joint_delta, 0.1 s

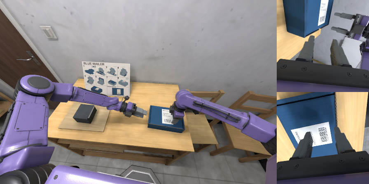R joints 79 47 87 107 -71 -98 0, 474 -167 128, 0 0 -100, -100 0 0, 52. L joints 104 38 37 103 44 -39 138, 458 33 151, 1 -92 -39, -3 -39 92, 40. Torso joints 799. Base. Head 9 48. Camera 128 13 733, 66 10 -74, 16 -99 0

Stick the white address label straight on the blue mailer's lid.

R527593507525543479436523 L498499501498500500499500 B500500500
